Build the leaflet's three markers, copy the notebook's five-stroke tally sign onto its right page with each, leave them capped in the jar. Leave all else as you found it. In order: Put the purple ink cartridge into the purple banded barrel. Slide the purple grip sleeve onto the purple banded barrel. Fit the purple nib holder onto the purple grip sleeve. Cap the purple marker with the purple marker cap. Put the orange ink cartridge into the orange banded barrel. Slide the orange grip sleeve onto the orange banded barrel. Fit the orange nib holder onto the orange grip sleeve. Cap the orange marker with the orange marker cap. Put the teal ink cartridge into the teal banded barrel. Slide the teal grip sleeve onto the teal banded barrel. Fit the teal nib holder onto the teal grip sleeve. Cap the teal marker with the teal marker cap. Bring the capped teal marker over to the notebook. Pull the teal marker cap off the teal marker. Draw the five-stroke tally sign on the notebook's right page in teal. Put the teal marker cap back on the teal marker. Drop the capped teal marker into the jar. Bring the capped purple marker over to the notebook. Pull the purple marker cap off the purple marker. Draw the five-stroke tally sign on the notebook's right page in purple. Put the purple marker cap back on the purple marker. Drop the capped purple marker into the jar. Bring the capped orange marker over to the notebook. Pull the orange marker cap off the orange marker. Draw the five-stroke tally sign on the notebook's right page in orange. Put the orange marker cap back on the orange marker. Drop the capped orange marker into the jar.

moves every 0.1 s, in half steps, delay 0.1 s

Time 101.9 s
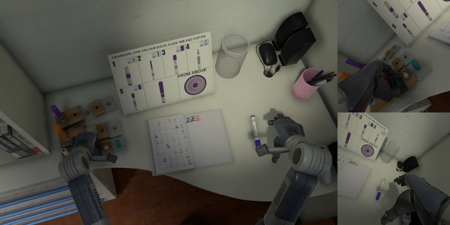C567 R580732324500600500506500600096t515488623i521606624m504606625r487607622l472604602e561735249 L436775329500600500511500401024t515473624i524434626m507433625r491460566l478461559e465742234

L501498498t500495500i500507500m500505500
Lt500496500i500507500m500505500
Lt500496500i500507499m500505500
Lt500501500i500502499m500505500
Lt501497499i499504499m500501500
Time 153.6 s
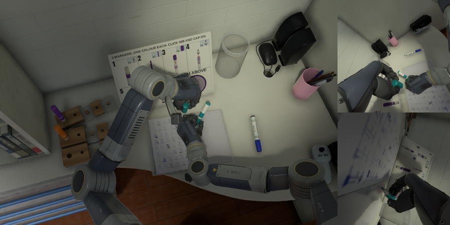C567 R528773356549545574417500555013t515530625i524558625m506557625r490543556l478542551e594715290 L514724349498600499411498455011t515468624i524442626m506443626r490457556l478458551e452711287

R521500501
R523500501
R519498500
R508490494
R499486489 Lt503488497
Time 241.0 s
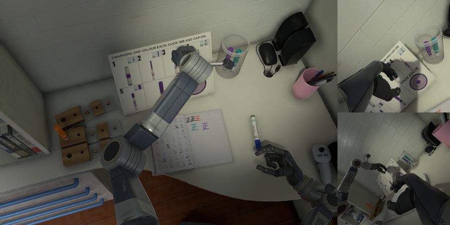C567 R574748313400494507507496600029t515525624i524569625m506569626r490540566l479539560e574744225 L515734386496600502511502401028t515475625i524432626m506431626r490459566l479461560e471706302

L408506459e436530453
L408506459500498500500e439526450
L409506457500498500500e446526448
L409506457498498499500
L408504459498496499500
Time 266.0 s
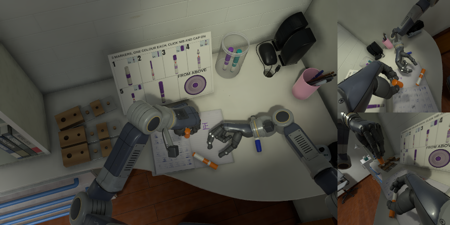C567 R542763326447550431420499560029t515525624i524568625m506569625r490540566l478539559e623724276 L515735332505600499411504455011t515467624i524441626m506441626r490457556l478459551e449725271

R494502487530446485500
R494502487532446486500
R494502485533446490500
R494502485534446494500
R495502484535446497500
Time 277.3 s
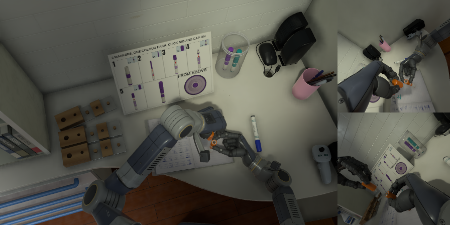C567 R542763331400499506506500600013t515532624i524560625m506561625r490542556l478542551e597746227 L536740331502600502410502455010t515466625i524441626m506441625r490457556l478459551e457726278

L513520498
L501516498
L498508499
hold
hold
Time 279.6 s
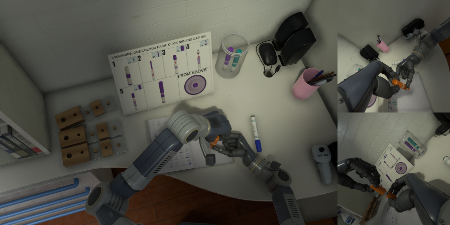C567 R542763331400499506506500600013t515532624i524560625m506561625r490542556l478542551e597746227 L539746331503600501411503455010t515466625i524441626m506441625r490457556l478459551e459728276

L501506498
hold
hold
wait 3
Rt501511497i498493498r500501500
hold
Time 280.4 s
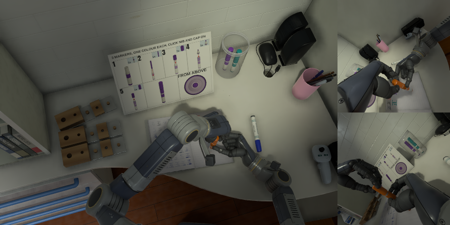C567 R542763331400499506506500600013t515532624i524560625m506561625r490542556l478542551e597746227 L539748331503600501411503455010t515466625i524441626m506441625r490457556l478459551e459729276

hold
L501502498
R501500498 L501506498
hold
hold
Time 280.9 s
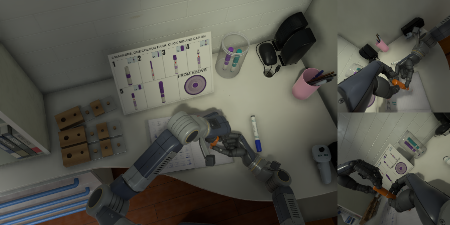C567 R542763331400499506506500600013t515532624i523559626m506560625r490543556l478542551e597746227 L539748331503600501411503455010t515466625i524441626m506441625r490457556l478459551e459729275

Lt501489497
hold
L501500498t502486495i497512495m500505498
L501506498t504476491i497516493m500509496r500501500
L501510498t505471488i496519492m500511495
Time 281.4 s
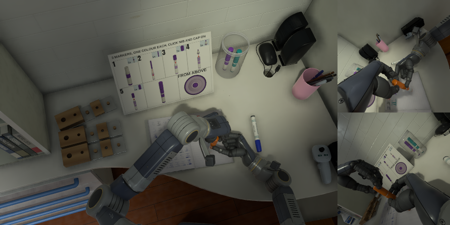C567 R542763331400499506506500600013t515532624i523559626m506560625r490543556l478542551e597746227 L539749331504600501411504455010t514466624i524442626m506442625r490457556l478459551e459729275

L499514497m500511495
L499518497t505471488r500499500
hold
L498514499
hold
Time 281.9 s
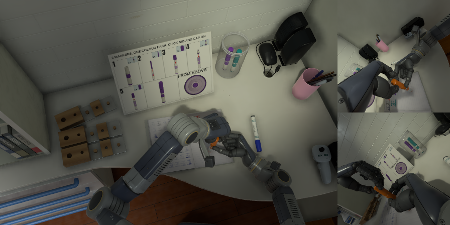C567 R542763331400499506506500600013t515532624i523559626m506560625r490543556l478542551e597746227 L539750331504600502411504456009t513466624i524442626m507442625r490457556l478459551e460730274

hold
L499514497
L499518497
hold
hold
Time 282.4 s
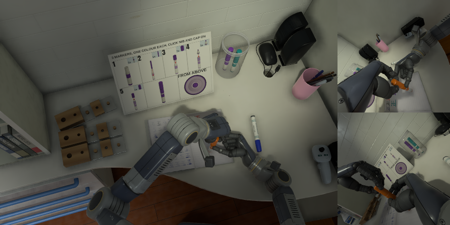C567 R542763331400499506506500600013t515532624i523560626m506560625r490543556l478542551e597746228 L539750331504600502411505456009t513466624i524442626m507442625r490457556l478459551e460730274

L499506497t507474489i497517493m499509496r500500499
L499496497t507478492i497515494m499507497
L499494497t506481494i497513495m500506498
L499494497t505484495i497512495m500505498
L499494497t505485496i497512496m500504499
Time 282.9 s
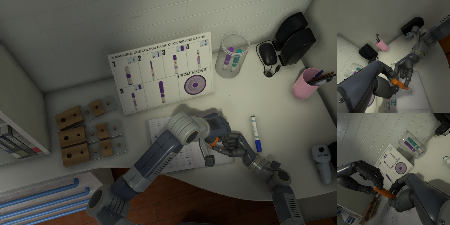C567 R542763331400499506506500600013t515532624i523559626m506560625r490543556l478542551e597746227 L539750331503600501411503455010t514467625i524441626m506442625r490457556l478459551e460730275

Rt500512496m500496498 Lt504486496i498511496m500503499
Lt504487496m500502499
Li498510496
Lt503488496
Lm500501499
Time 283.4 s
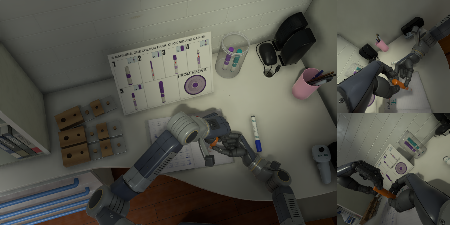C567 R542763331400499506506500600013t515532624i523560626m507560625r490543556l478542551e597746227 L539749331503600501411503455011t515467625i525441626m506442625r490457556l478459551e460730275

Lt502489497i498510497
hold
hold
hold
Rt500506499i500497499m500498499
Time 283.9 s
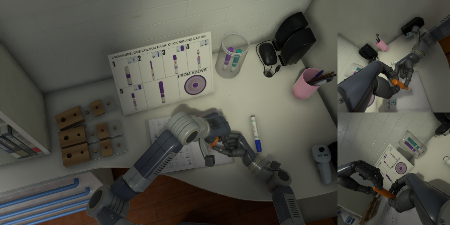C567 R542763331400499506506500600013t515532624i523560626m507560625r490543556l478542551e597746227 L539749331503600501411503455011t515467625i525441626m506441625r490457556l478459551e460730275

Rt500499500i500499500m500499500
Rt500498500i500502500m500502500
Rt500498500i500503500m500503500
Rt500497500i500504500m500505500
Rt500496500i500506500m500504500r500499502l500499501
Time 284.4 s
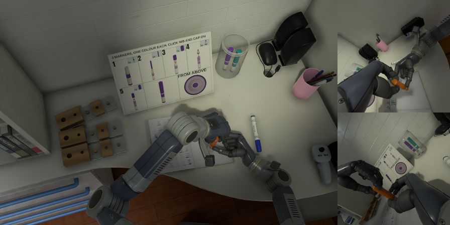C567 R542763331400500506506500600019t515529624i524563626m507564625r490543556l478542551e597746227 L539749331503600501411503455011t515467625i525441626m506441625r490457556l478459551e460730275

Rt500497500m500503500r500500504l501497503
Rr500499504l501498505
Rm500501501
Rr500497504l500500502
R499496496499500502500r500498504l500500502 L501496498
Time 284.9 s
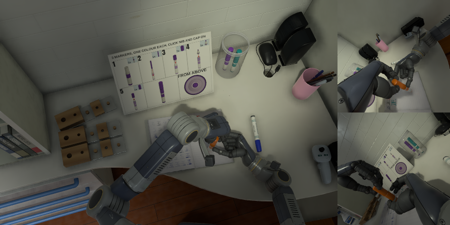C567 R542763331400499506506500600026t515527624i524567626m507567625r490542561l479539556e597746227 L539749331503600501411503455011t515467625i525441626m506441625r490457556l478459551e460730275

R499492497501500504500r500499504 L501492498
R499488497502500507500r500500502 L501488498
R499488497501500509500r500500502l501500502 L501488498
R501490498499500508500 L501490498
hold
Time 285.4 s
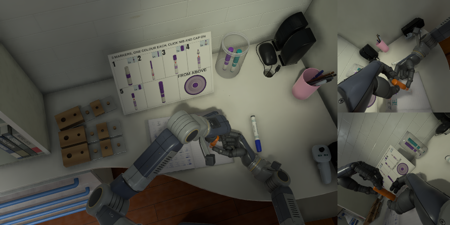C567 R542761331400493506506500600026t515526624i524567626m507567626r490540566l479539558e598746228 L539747331503600501410503456011t515467625i525441626m506441625r490457556l478459551e459729276

Rl500500501
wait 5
R499498496
R497496495t500504500i500495500m500495500
Ri500494500m500494500
Rt500504500i500494499m500494499
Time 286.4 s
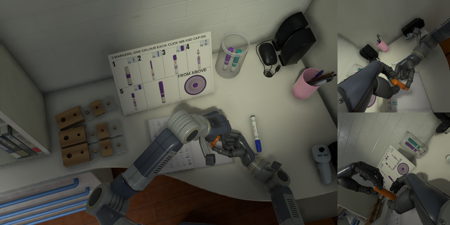C567 R541760331400493506506500600022t515528624i524565626m507564626r490540566l479539559e597746227 L539747331503600501411503455011t515467625i525441626m506441625r490457556l478459551e459729276

Rt500504500i500494499m500494499 L501498498
R501498496t500499500i500494500m500494500
Rt500501500i500500501m500499500
Rt500506498i499500499m499499498r500500499
Rt501513496i499498498m499498497r500500497l501501498
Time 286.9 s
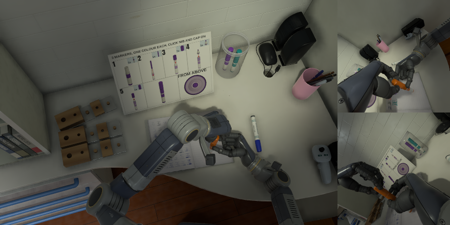C567 R541760331400493506506500600016t515528625i524560626m507559626r490540566l479539559e596746227 L539747331503600501411503455011t515467625i525441626m506441625r490457556l478459551e459729276

Rt501515496i499495498m499495498
Rt501512497i499494498m500494498r500500497l501500497 Lt504488497i497509497m500501500
Rr500500497l500500498
Rt500510497m500493497r500500497l500500498
Rr500500497l500500498
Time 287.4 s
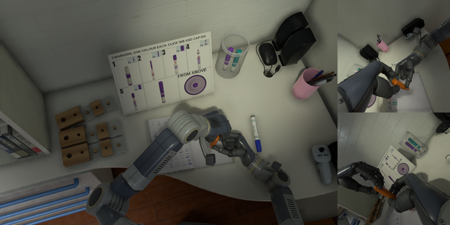C567 R541760331400493506506500600013t515532624i523560625m507560625r490540562l479540556e596746227 L539747331503600501411503455011t516467625i524440626m506441625r490457556l478459551e459729276

Rr500500497l501501498 Lt502492498i499508498
Lr500500501
Rr500501497l500501498 Li499508497l501500501
Li498508497m500501500r500501501
hold
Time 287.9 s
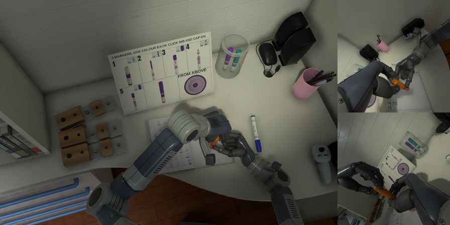C567 R541760331400493506506500600013t515532624i523560625m507560625r490540558l479541553e596746227 L539747331503600501411503455011t516467625i525441626m506441625r490457557l478459551e459729276

Rr500501499l500501498
hold
Rt500508498i500496499m499496498l500500499
Rt500503499i500499499m500498499l500499501
Rt500499500i500501500m500501500r500499500
Rt500498500i500502500m500502500 Lt501491497
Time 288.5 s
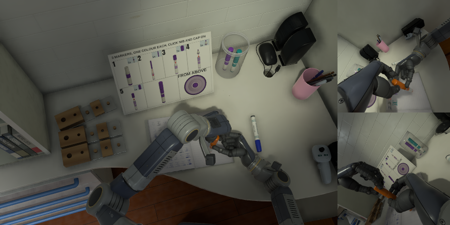C567 R541760331400493506506500600014t515531624i524560625m506560625r490541557l478541551e596746227 L539747331503600501411503455011t516467625i524440626m506441626r490458557l478459552e459729276

Rt500497500i500504500m500503500
Rt500496500i500504500m500504500
Rt500498500i500504500m500505500r500500502l501500502
Rt500499500r500501504l501499504
Ri500502500r500500505l500499503
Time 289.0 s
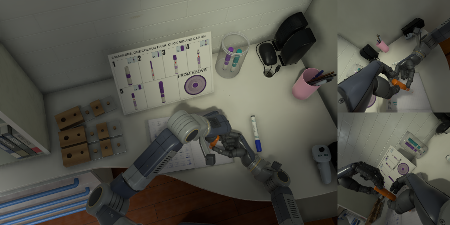C567 R541760331400493506506500600023t515527624i523565625m506565625r490540557l478541552e596746227 L539747331503600501411503455011t515467625i524440626m506441626r490458557l478459552e459729276

Rm500501500l501498503
Rl501499503
Rr500500502
Rl500500502
Rr500500502
R499498497r499500502l500500501
R497498497t500503500i500497500m500496500r499500502l500500501
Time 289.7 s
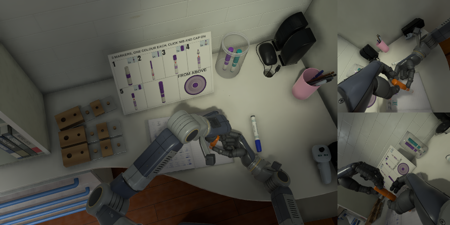C567 R541760331400493506506500600025t515527624i524567625m506567625r491540564l479539558e596746227 L539747331503600501411503455011t515467625i524440626m506441626r490458557l478459552e459729276

Rt500504500m500495500
Rt500504500i500497500m500495500r500500501
Rt500504500i500496500m500495500
Rt500503500m500495500
Rt500499500i500496500m500499500
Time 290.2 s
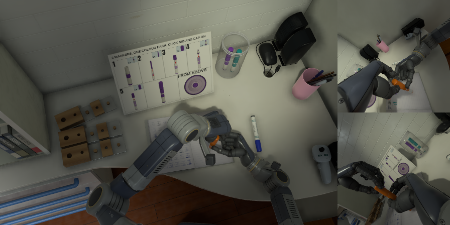C567 R541760331400493506506500600017t515531624i524563625m506562625r490540566l479539559e596746227 L539747331503600501411503455011t515467625i524440626m506441626r490458557l478459552e459729276

Ri500496500
Ri500496500m500501499
Rt500505499i500500499m500497499
Rt501510498i499499499m500495499r500500498l500501499 Lt501492498
Rt501514496i499496498m499493498r500500497l501500497
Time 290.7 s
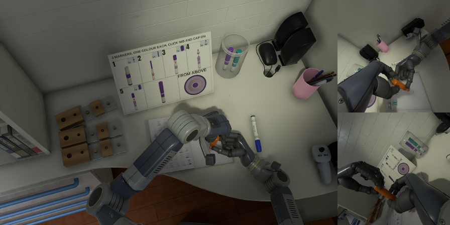C567 R541760331400493506506500600015t515530624i524560625m506560625r490540566l479539559e596746227 L539747331503600501411503455011t515467625i524441626m506441626r490458557l478459552e459729276

Rt501513496i499494498l501501497
Rm499493497r500500497
Rm500493497r500500497l501500497
Rl500500498
Rr500500497l500500498
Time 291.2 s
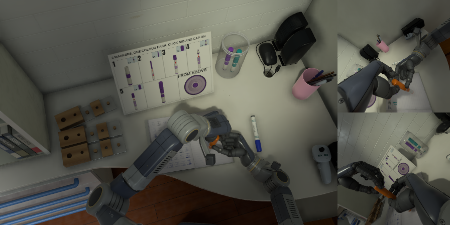C567 R541760331400493506506500600013t515532624i524560625m506559625r490540561l479539555e596746227 L539747331503600501411503455011t515467625i524441626m506441626r490458557l478459552e459729276

Rr500501497l500500498 Lt502491498m500502499
hold
Rr500501498l500501498 Li498508497r500499499
Lt502490497l500500499
hold
Rr500501499l500501499
hold
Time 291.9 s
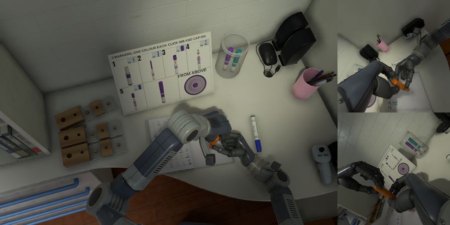C567 R541760331400493506506500600013t515532624i524560625m506559625r490542557l478541551e596746227 L539747331503600501411503455011t515467625i524441626m506441625r490457556l478459551e459729276

Li498509497
Rt500509498i499496499m500495498 Lt502489497
Rt500503499i500499499m500498499
Rt500499500i500501500m500501500
Rt500498500i500502500m500502500 Lm500503499
Rt500497500i500504500m500503500
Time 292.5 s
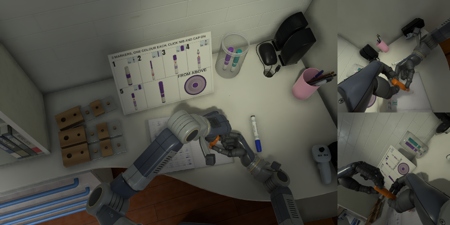C567 R541760331400493506506500600016t515530624i524561625m506561625r490542557l478541551e596746227 L539747331503600501411503455011t515467625i524441626m506441625r490457556l478459551e459729276

Rt500497500i500504500m500504500
Rt500497500
Rt500499500m500504500r500500503l500499504
Rt500499500i500502501m500503500r500499504l500499503
Rr500498507l500500504
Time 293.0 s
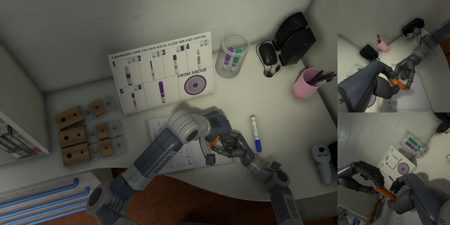C567 R541760331400493506506500600024t515527624i524565625m506566625r490542558l478541553e596746227 L539747331503600501411503455011t515467625i524441626m506441625r490457556l478459551e459729276

Rr500499505l500500503
Rr500499504l500500503
hold
Rr500500502l500500502
Rl501499502
R499500497t500504500i500495500m500495500
Ri500494500l501499501
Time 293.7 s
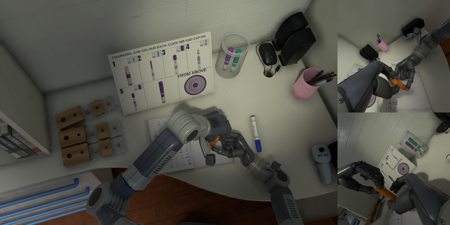C567 R541760331400493506506500600026t515527624i524567626m507567625r490540566l478540558e596746227 L539747331503600501411503455011t515467625i524441626m506441625r490457556l478459551e459729276

Rt500504500i500494500m500494500
R501498498t500504501i500494500m500494500
Rt500499500i500493499m500494499
Rt500502499i500498499m500499499
Rt501508497i499497498m500498498r500500499l500500499
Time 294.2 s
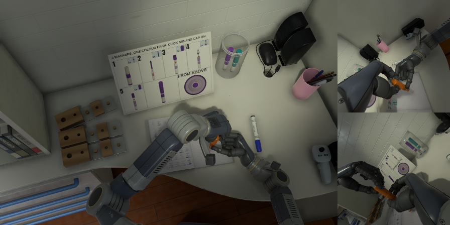C567 R541760331400493506506500600016t515529625i524560626m507560626r490540566l479539559e597746227 L539747331503600501411503455011t515467625i524441626m506441625r490457556l478459551e459729276

Rt501515496i499496498m499497498r500500497l500500497
Rt501514496i499494498m499495498l501500497
Rr500500497
Rm500494498r500500497l501501498
Ri499493498l500500498
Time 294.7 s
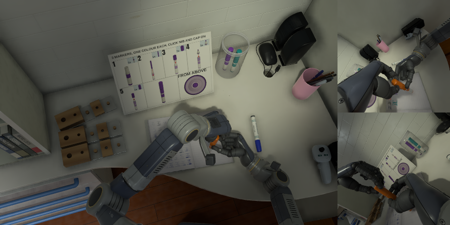C567 R541760331400493506506500600014t515531624i524560625m506560625r490540563l479539556e597746227 L539747331503600501411503455011t515467625i524441626m506441625r490457556l478459551e459729276

Rr500500497l500500498
Rr500500497l500500498
hold
Rr499501498l500501498
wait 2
Rt501506499i499497499m500497499
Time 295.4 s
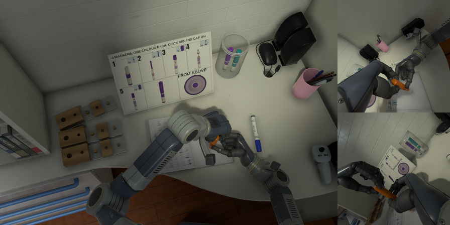C567 R541760331400493506506500600014t515531624i524560625m506560625r490541558l479541552e597746227 L539747331503600501411503455011t515467625i524441626m506441625r490457556l478459551e459729276

Rt500501500i500499500m500499500r501499501l500499501
Rt500499500i500502500m500502500
Rt500498500i500503500m500503500
Rt500497500i500504500m500504500
Rt500496500i500504500m500504500
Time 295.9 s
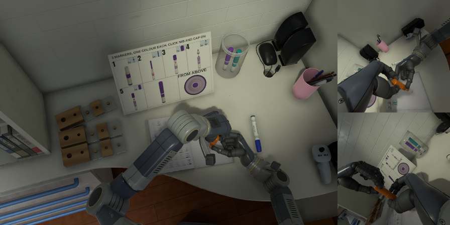C567 R541760331400493506506500600019t515529624i524562626m507562626r491540559l478540553e597746227 L539747331503600501411503455011t515467625i524441626m506441625r490457556l478459551e459729276

Rt500498500i500505500m500504500r500500502l501500502
Rl500500503
Rr499501504
hold
Rr499501503l500500502
